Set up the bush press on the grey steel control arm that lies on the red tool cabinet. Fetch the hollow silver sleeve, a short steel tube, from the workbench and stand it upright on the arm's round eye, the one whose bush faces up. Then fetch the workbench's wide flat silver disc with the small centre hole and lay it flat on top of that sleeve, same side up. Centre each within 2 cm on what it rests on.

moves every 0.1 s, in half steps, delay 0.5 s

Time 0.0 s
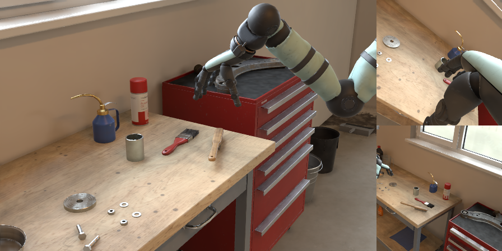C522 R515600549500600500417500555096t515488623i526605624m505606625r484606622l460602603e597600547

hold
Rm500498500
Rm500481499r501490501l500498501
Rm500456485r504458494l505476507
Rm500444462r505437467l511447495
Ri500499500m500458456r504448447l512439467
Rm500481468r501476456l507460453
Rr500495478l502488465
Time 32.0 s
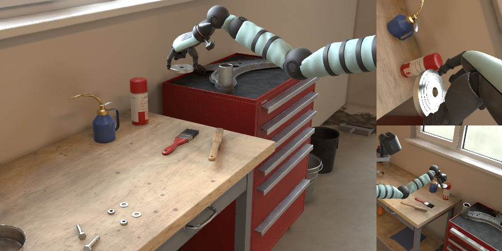C522 R491611678497590544400493506051t513503624i525594626m505545563r488542556l472540551e584594616

B514471487
Rt507542493i496456493 B510479490
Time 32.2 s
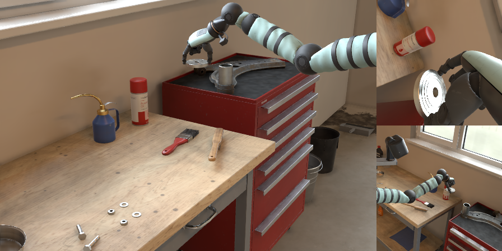C522 R508611701499590544401493511051t511504624i525594626m505545563r488543556l472540551e595594630

B506487494
hold
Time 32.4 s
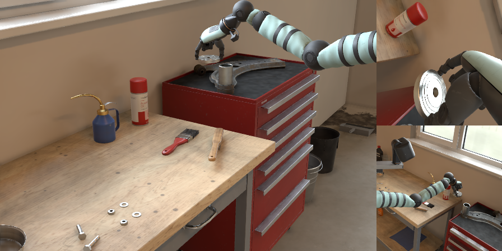C522 R519611716500590544401493514051t511504624i525594626m505545563r488543556l472540551e604594642

hold
hold
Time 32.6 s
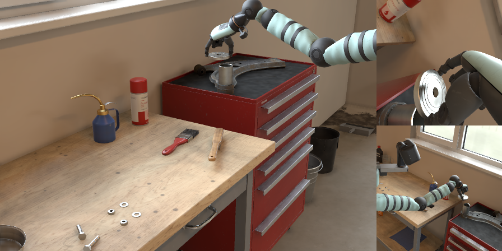C522 R529611728502590544402493517051t511504624i525594626m505545563r488543556l472540551e611594652

hold
hold
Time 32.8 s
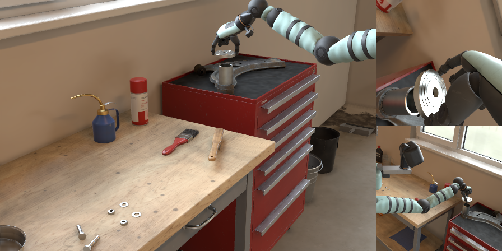C522 R534611734502590544402493518051t511504624i525594626m505545563r488543556l472540551e615594657

hold
R496516502500498500500
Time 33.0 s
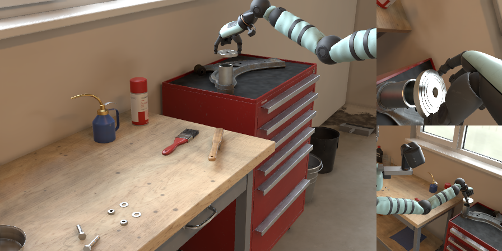C522 R536611736503590544402493519051t512503624i525594626m505545563r488543556l472540551e617594658

R495536504500494500500
R498544503500494500500
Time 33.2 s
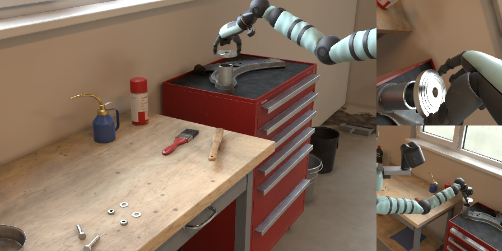C522 R535611735502590544402493519051t512503624i525594626m505545563r488543556l472540551e616594658

R498538503500496500500
R497528501
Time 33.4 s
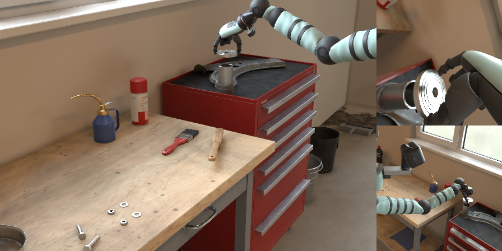C522 R535611736503590544402493519051t512503624i525594626m505545563r488543556l472540551e616594658

R497518501499498502500
R497508501
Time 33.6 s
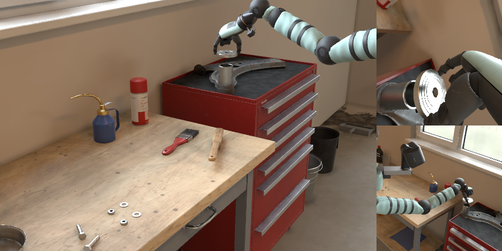C522 R535613736502590545402493518051t512503624i525594626m505545563r488543556l472540551e616594658

R500504500
Rt508543493
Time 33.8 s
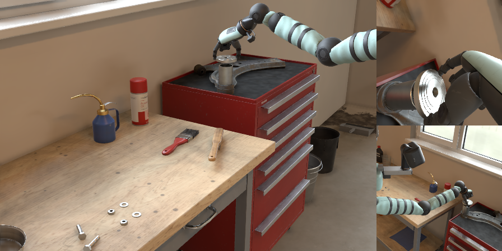C522 R535618736501590545401494516051t512503624i525594626m505545563r488543556l472540551e617596658

hold
R500506500t506533497i497466498
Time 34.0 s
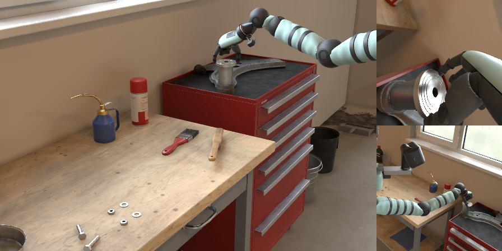C522 R535622736501590544401494515051t512503624i525594626m505545563r488543556l472540551e618597658

R500504500t502511501i499489501
R500502500t499500500i500501500
